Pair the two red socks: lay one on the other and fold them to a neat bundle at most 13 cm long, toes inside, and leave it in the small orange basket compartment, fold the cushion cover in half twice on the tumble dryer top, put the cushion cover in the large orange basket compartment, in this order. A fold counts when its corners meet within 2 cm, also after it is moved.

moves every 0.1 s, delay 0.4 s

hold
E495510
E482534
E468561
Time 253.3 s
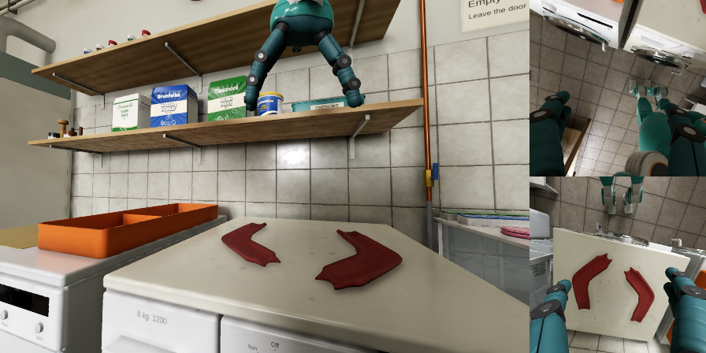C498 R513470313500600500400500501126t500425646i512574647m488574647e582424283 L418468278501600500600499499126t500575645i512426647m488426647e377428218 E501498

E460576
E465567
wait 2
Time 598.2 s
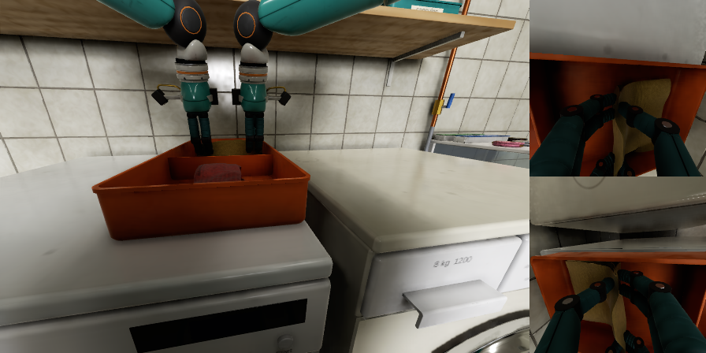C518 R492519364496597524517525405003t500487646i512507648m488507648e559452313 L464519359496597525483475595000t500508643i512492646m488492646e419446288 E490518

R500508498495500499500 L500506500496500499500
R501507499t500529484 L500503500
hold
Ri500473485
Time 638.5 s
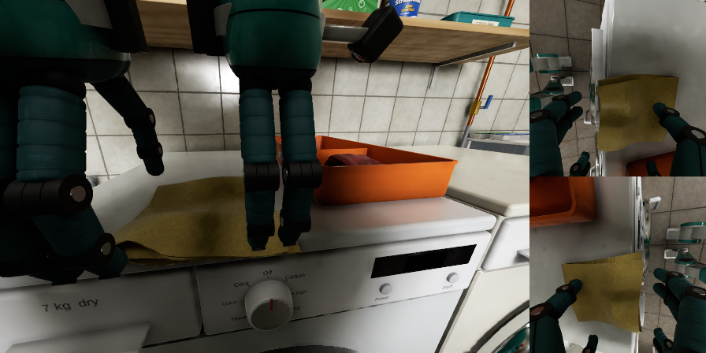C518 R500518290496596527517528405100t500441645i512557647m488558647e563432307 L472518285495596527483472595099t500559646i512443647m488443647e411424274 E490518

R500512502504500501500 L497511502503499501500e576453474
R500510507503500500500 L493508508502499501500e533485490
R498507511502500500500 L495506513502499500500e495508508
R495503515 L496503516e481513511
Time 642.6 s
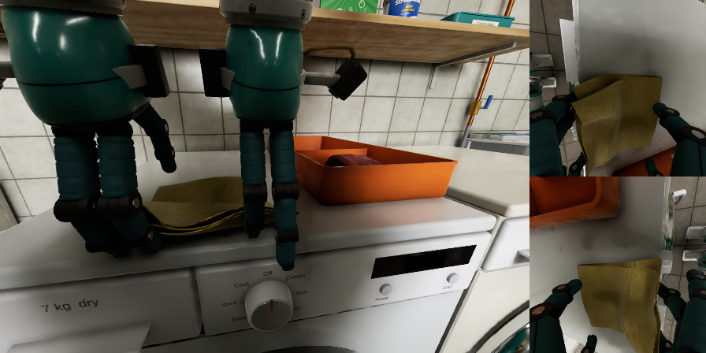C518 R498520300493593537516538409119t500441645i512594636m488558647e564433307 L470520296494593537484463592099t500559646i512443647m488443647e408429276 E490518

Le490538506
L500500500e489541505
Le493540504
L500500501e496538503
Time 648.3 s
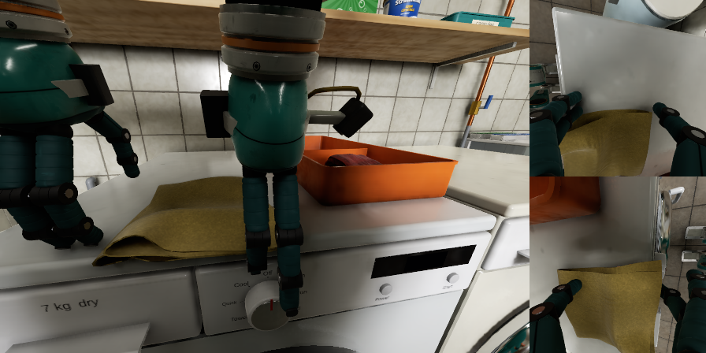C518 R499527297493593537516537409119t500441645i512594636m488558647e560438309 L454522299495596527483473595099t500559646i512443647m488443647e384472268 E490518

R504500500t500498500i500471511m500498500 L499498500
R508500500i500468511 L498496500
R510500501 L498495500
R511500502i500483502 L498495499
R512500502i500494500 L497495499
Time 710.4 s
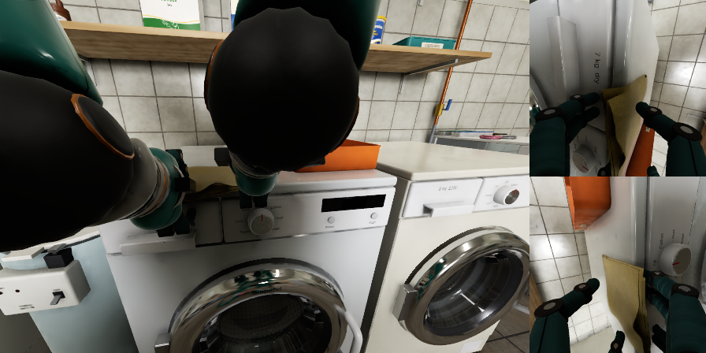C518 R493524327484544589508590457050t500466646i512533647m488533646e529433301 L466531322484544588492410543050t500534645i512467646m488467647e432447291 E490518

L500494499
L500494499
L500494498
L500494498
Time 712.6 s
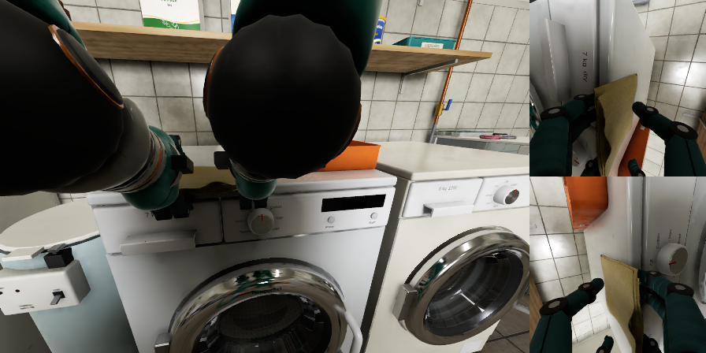C518 R493525326484544588507590457035t500474646i512526647m488526646e528435302 L466526321484544588492410543037t500528645i512474646m488474646e431443290 E490518

R501504499t500505500i500494500m500495500 L500503499t500496500i500504500m500504500
R501504498t500505500i500494500m500495500 L500504499t500496500i500504500m500504500
R500504498t500505500i500494500m500495500 L500504498t500496500i500504500m500504500
R500503499t500505500i500494500m500495500 L500503498t500496500i500504500m500504500
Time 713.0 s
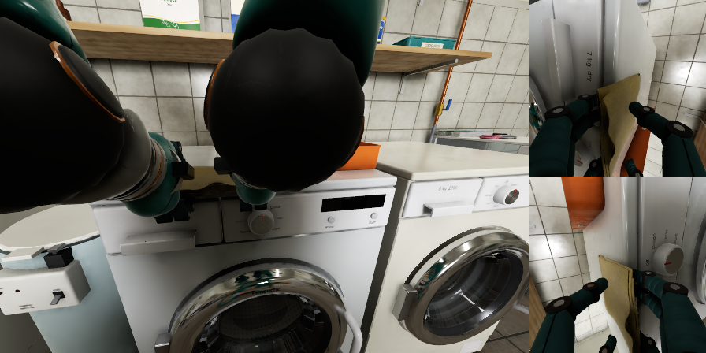C518 R494527325484544589507590457024t500479646i512520647m488520646e528436302 L466527320484544588492410543028t500523645i512478646m488479646e431444290 E490518

R500502499t500505500i500494500m500495500 L500502499t500496500i500504500m500504500
R500502499t500505500i500494500m500495500 L501502499t500496500i500504500m500504500
Rt500505500i500494500m500495500 Lt500496500i500504500m500504500
Rt500506500i500494500m500495500 L500500500t500496500i500504500m500504500
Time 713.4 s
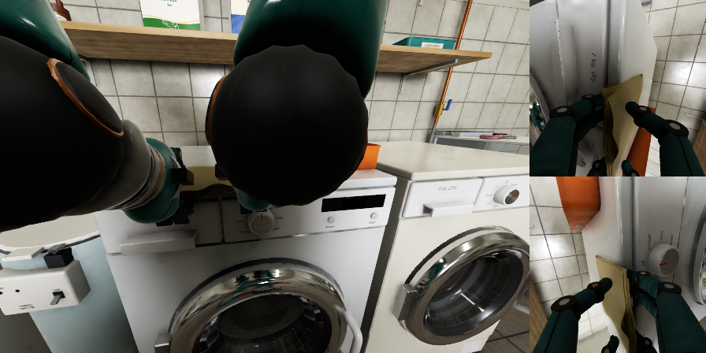C518 R494528324484544588508590457012t500485646i512513647m488515647e527438302 L466529320484544589492410543019t500518645i512482646m488483646e432446291 E490518

Rt500503499i500493499m500494500 Lt500496500i500504500m500504500
R500499500i500492498m500493499 Lt500495500i500504500m500505500
R500498500i500492498m500492499 L500499500t500495500i500505500m500505500
R500496501t500504498m500492499 L500496501t500499500i500505500m500505500
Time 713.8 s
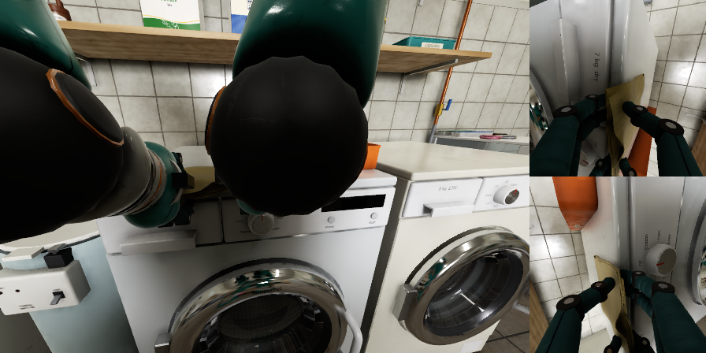C518 R494529324484544589507590457004t500488647i512509648m488511647e526439302 L466529319484544589492410543010t500514645i512487646m488487646e432447291 E490518

R500491502499500500500i500496498m500495499 L500492502t500499499i500506500m500506500e497489498
R499487504498500500500t500516493i500488494m500490495e506483495 L499487503499500499500i500506500m500506500e496483494
R499483507496500499500t500527487i500480490m500483491 L499483506496500499500i500506499m500507499
R498479509494500498500t500534480i500475486m500477486 L499479509493500499500i500507499m500506499
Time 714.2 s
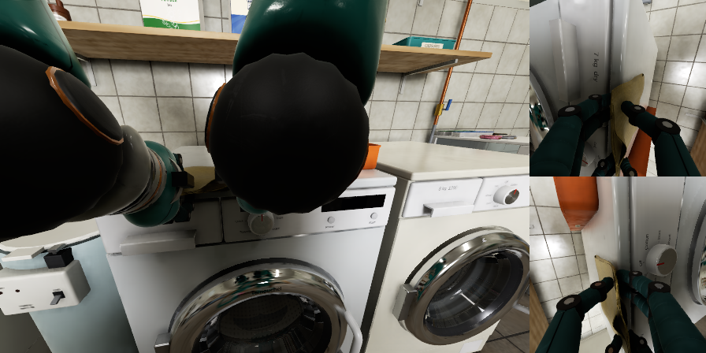C518 R494529324484544588508590457003t500486647i512506648m488507648e527438302 L466529320484544589492410543005t500513647i512490647m488491647e432446291 E490518

R499479510491500498500e534474498 L498479510491500498500t500486495i500509496m500509496
R499478511491500499500e540481501 L499478510491500498500t500475488i500516491m500516491
R499483508493500499500t500532481e532489502 L500483508493501499500t500467481i500522486m500523486
R499489505495500499500e520495501 L500489506496501499500t500468482
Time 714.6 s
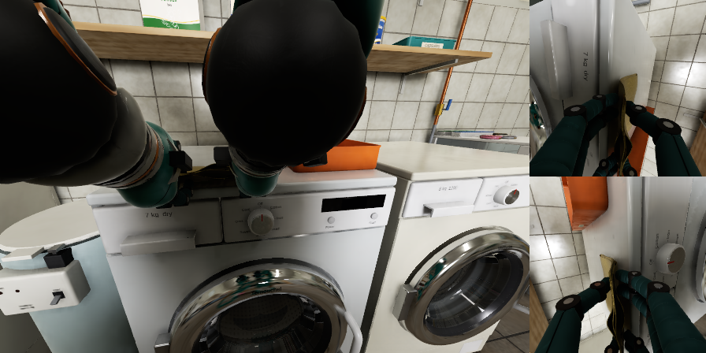C518 R494523326485548587508588453001t500487647i512504647m488506648e533428300 L466523322484548587492412547004t500515647i512494647m488495648e427437287 E490518

R499495503 L499495503498500499500t500469482i500523487
hold
hold
hold
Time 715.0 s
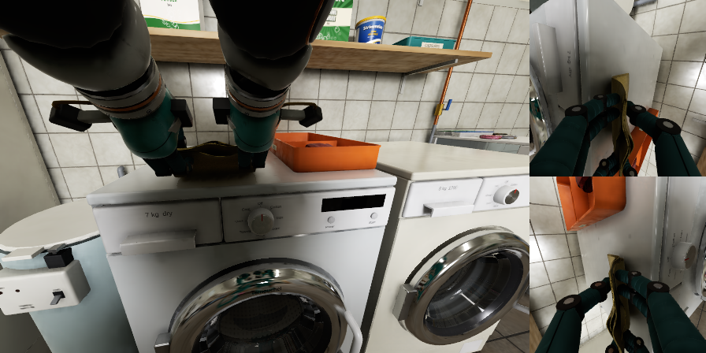C518 R493514330486558580510582443001t500487647i512504647m488506647e546422300 L465515325486558581490418557001t500514646i512495647m488496647e420427280 E490518

hold
hold
hold
hold
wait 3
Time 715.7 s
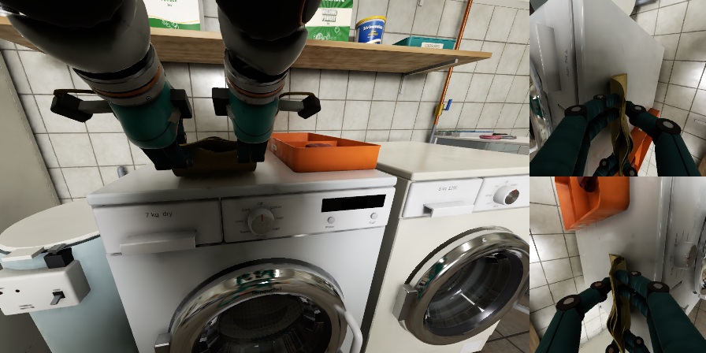C518 R493514330486559580510581442001t500487647i512504647m488506647e547422300 L465514326486559580490419558001t500514646i512495647m488496647e420427280 E490518

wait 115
R500499500 L500499500
R500494502499500500500 L499493502499500500500
R499487505497500500500e517495499 L499486505497500500500e495486490
R498476510495500499500e528492498 L499476509495500499500e491478482
R499467514493500498500e530486492 L499467513493500498500e481481478
R498460515492500499500e532487492 L498460514492500498500e476486477
R497457514492500499500e530490492 L497457514493501498500e477491480
R498456513493500499500e525495494 L498455513494501499500e481493483
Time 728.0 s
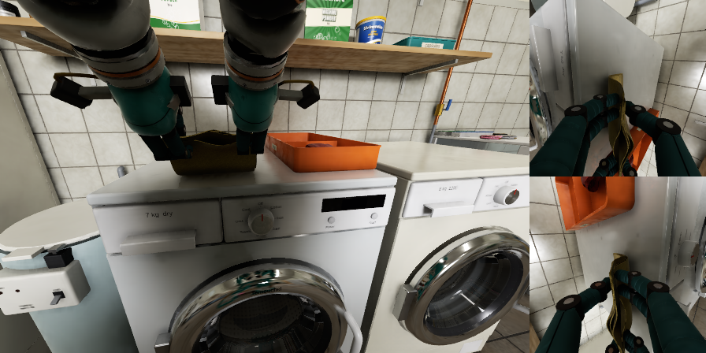C518 R492508333486562577511578439001t500487647i512504647m488506647e553420300 L465508328486562577489422561001t500514646i512495647m488496647e417421275 E490518

R499455511493500498500e519494493 L498454511494500499500e488492485
R499455510494500498500e514496495 L499455510494500499500e490496489
R498458508495499499500e510499498 L498458509495500499500e494497493
R500470506496500499500 L498469506496500500500
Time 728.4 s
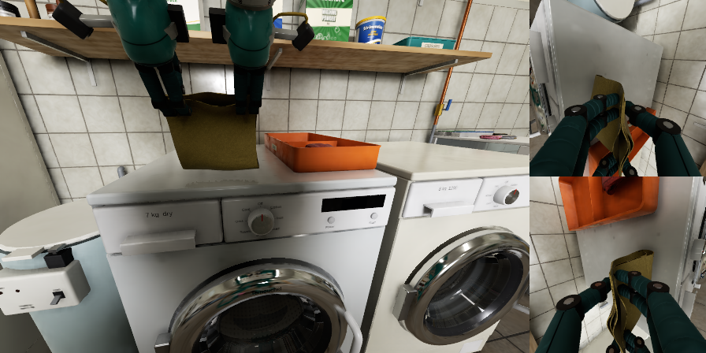C518 R491489339487571570512571430001t500487647i512504647m488506647e566415296 L464490334488570570487429569001t500514646i512495647m488496647e408416266 E490518

R500480504498500500500 L499480504
R499491502 L500492502
R500497501 L500497501500500500500
hold
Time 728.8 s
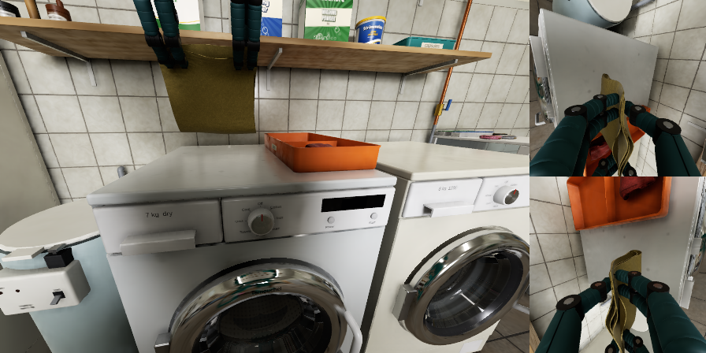C518 R491472342489576564513565425001t500487647i512504647m488506647e571414294 L463472337489576564486435575001t500513646i512495647m488496647e405414263 E490518

hold
hold
hold
hold
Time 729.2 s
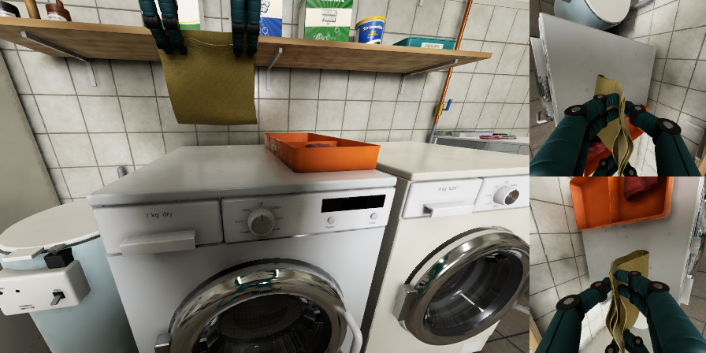C518 R490470343488576563513564425001t500487647i512504647m488506647e571413294 L463470338489576563486436575001t500513646i512495647m488496647e405414262 E490518

hold
hold
hold
hold
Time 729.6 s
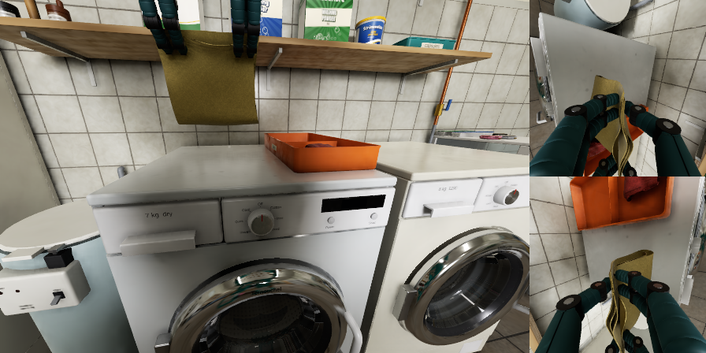C518 R491470343488576563513565425001t500487647i512504647m488506647e571413294 L463470338489576563486436575001t500513646i512495647m488496647e405414262 E490518

hold
hold
hold
hold
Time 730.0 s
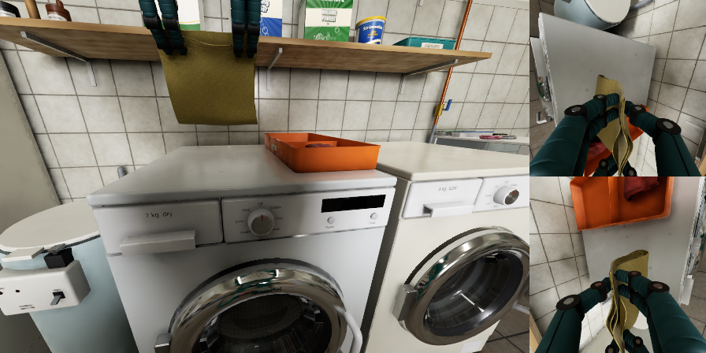C518 R491470343488576563513565425001t500487647i512504647m488506647e571413294 L463470338489576563486436575001t500513646i512495647m488496647e405414262 E490518

hold
hold
hold
hold
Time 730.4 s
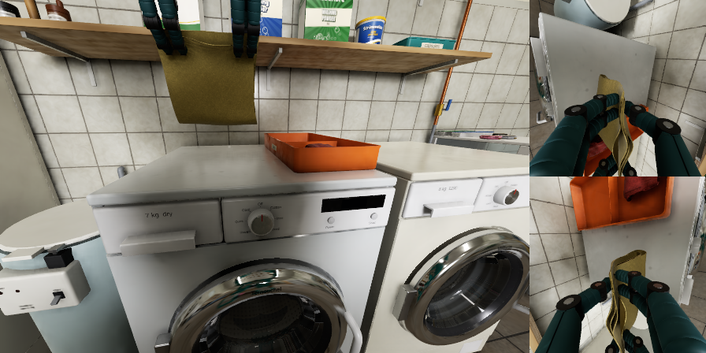C518 R491470343488576563513565425001t500487647i512504647m488506647e571413294 L463470338489576563486436575001t500513646i512495647m488496647e405414262 E490518

hold
hold
hold
hold
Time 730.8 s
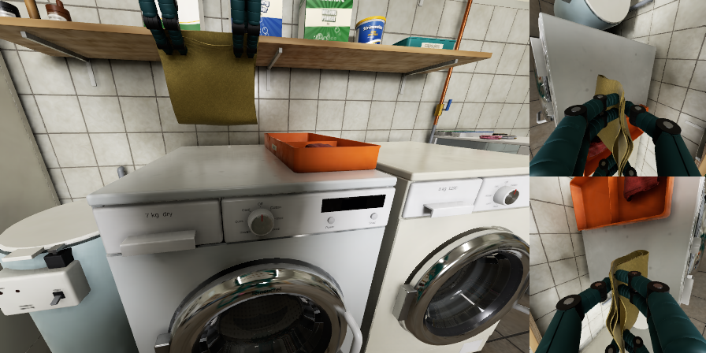C518 R491470343488576563513565425001t500487647i512504647m488506647e571413294 L463470338489576563486436575001t500513646i512495647m488496647e405414262 E490518

hold
hold
hold
hold
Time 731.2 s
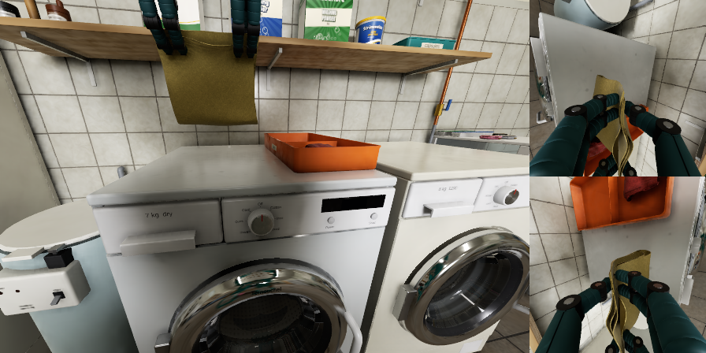C518 R491470343488576563513565425001t500487647i512504647m488506647e571413294 L463470338489576563486435575001t500513646i512495647m488496647e405414262 E490518

B503497500
B506492500
B509488500
B512483500
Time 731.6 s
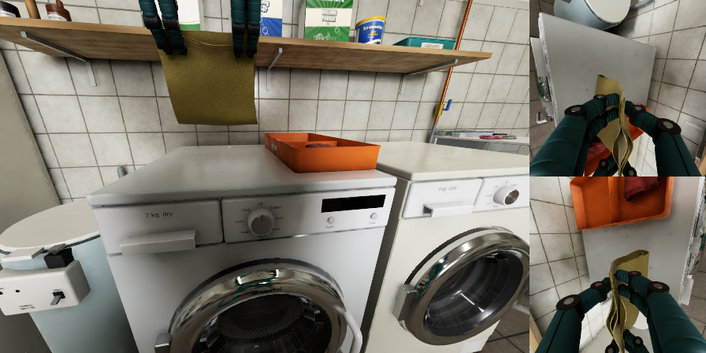C518 R491470343488576563513565425001t500487647i512504647m488506647e571413294 L463470338489576563486435575001t500513646i512495647m488496647e405414262 E490518

B516479501
B519476501
B521473501
B522469500
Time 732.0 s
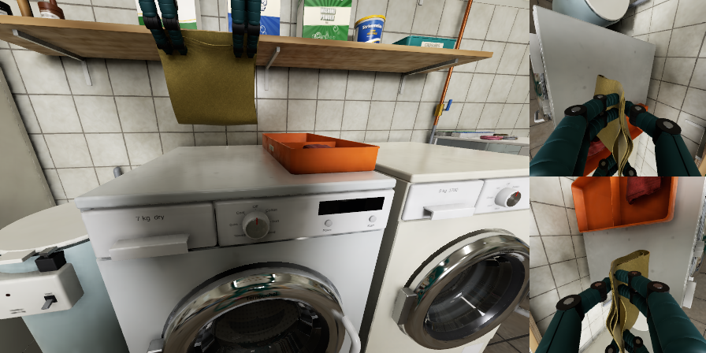C518 R491470343489576564513565425001t500487647i512504647m488506647e571413294 L463470338489576564486435575001t500513646i512495647m488496647e406414262 E490518

B524467500
B526465501
B527464501
B528463501
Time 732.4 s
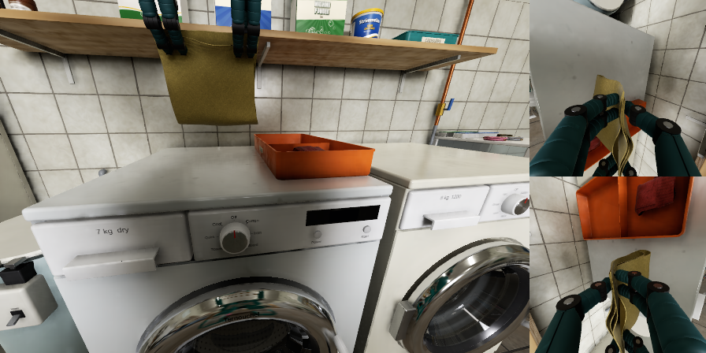C518 R490470343489576563513565425001t500487647i512504647m488506647e571413294 L463470338489576563486436575001t500513646i512495647m488496647e406414262 E490518

B528463501
B527464501
B526465500
B525466500
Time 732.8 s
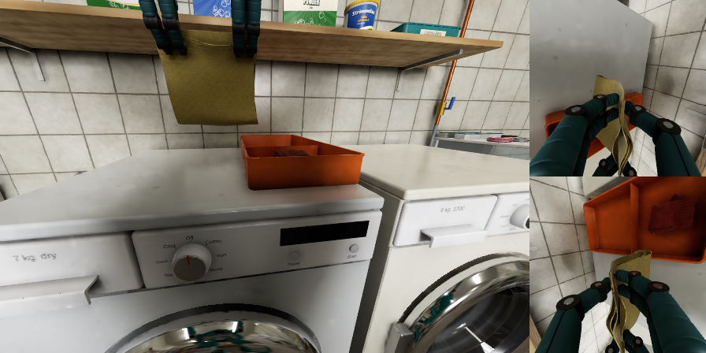C518 R491470343488576563513565425001t500487647i512504647m488506647e571413294 L463470338489576563486436575001t500513646i512495647m488496647e406414262 E490518

B524468501
B522471501
B519474500
B517478500
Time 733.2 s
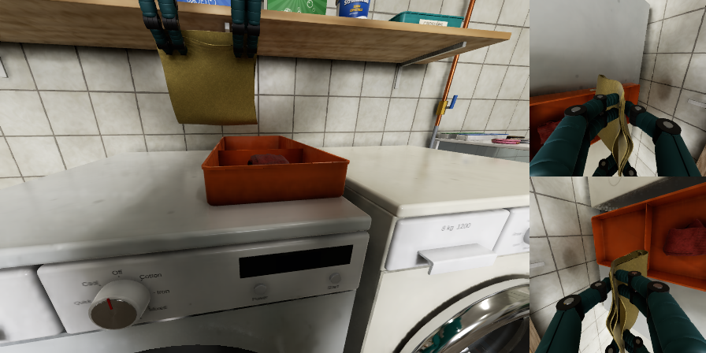C518 R490470343488576563513565425001t500487647i512504647m488506647e571413294 L463470338489576563486436575001t500513646i512495647m488496647e405414262 E490518

B514482501
B510486501
B507491500
B504495500
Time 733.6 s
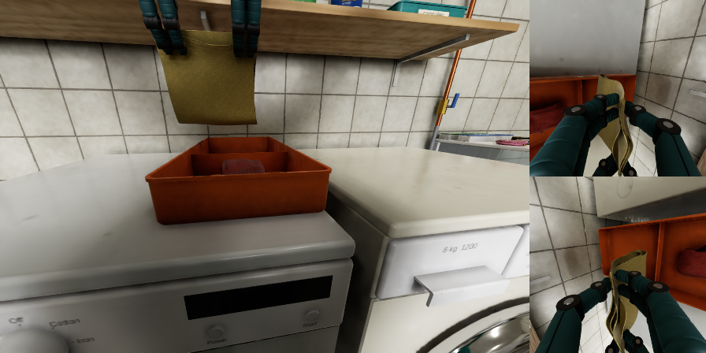C518 R491470343488576563513564425001t500487647i512504647m488506647e571413294 L463470338489576563487436575001t500513646i512495647m488496647e405414262 E490518

hold
hold
hold
hold
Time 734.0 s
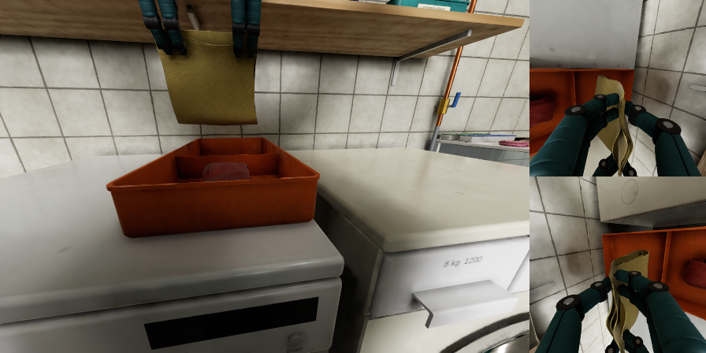C518 R491470343488576563513564425001t500487647i512504647m488506647e571413294 L463470338489576563487436575001t500513646i512495647m488496647e405414262 E490518

hold
hold
hold
hold
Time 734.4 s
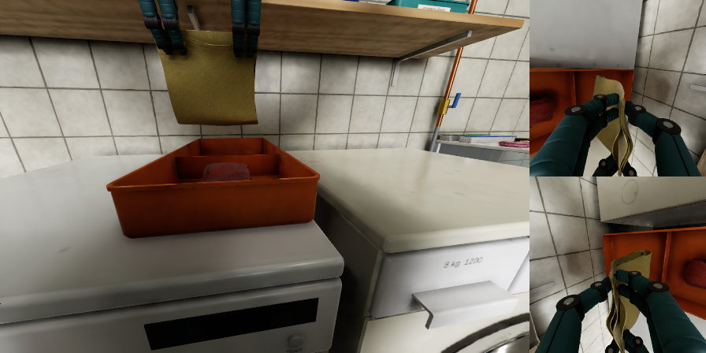C518 R491470343488576563513565425001t500487647i512504647m488506647e571413294 L463470338489576564486435575001t500513646i512495647m488496647e405414262 E490518

hold
hold
R500503506502500500500 L500503506502500500500
R501506514504500501500 L501506514504500501500
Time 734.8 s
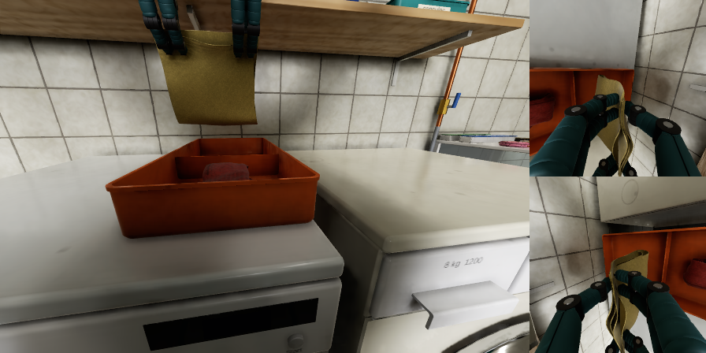C518 R491470343488576563513565425001t500487647i512504647m488506647e571413294 L463470338489576563486435575001t500513646i512495647m488496647e405414262 E490518

R501511526507501501500 L501511526507500501500
R502514536511501502500 L501513536511500502500
R502517541512500502500 L501517541512501502500
R501517543512500502500e495516512 L501518543512501502500e513516520
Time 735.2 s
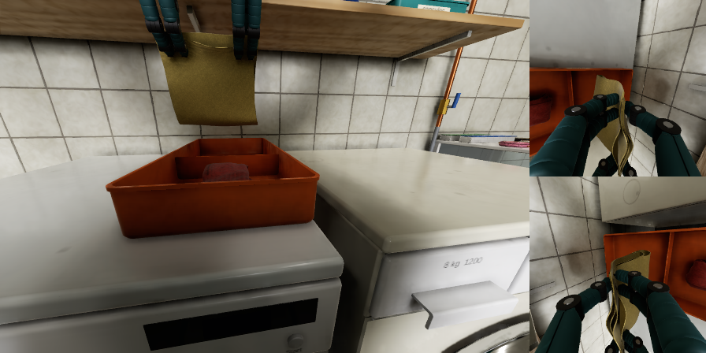C518 R491471346488574566513567427001t500487647i512504647m488506647e571415295 L463472341488574566487433573001t500513646i512495647m488496647e406415264 E490518

R500518542512501502500e491517512 L500518543511500502500e514517520
R499518540510500502500e491519513 L498518541510500501500e513519519
R498518539508500501500 L497518539509500501500
R498518536507500501500 L496518536507500501500
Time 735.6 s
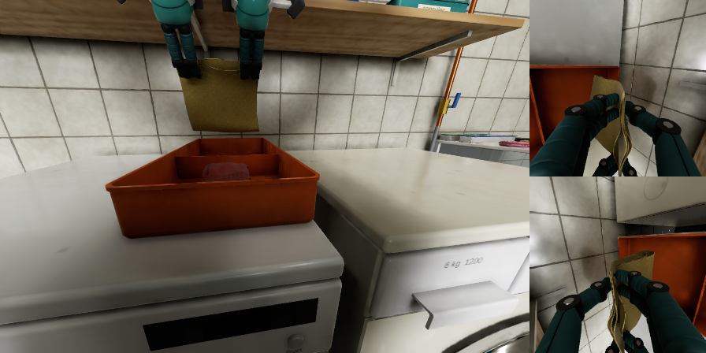C518 R491478363487562577510578439001t500487647i512504647m488506647e569421300 L464478358487562577490422561001t500514646i512495647m488496647e411421272 E490518

R498520528 L496519529504500500500
R498519520 L497519521
R499519511499500500500 L499519511498500500500
R500519504495500499500 L500519503495500499500e505506504
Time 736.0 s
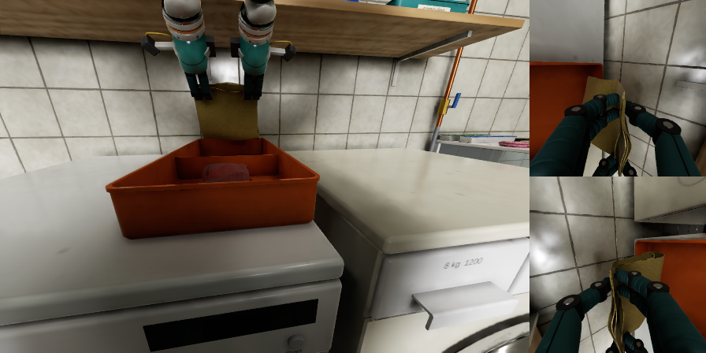C518 R490486380486552584509586449001t500487647i512504647m488506647e565430305 L463486376486552584492415551001t500514646i512495647m488496647e416430280 E490518

R501518496491500498500 L501518495491500498500
R502517488487500498500e498497499 L502516489487500498500
R502515482484500498500 L503514483485500497500
R503517479482500497500 L504517479483500497500
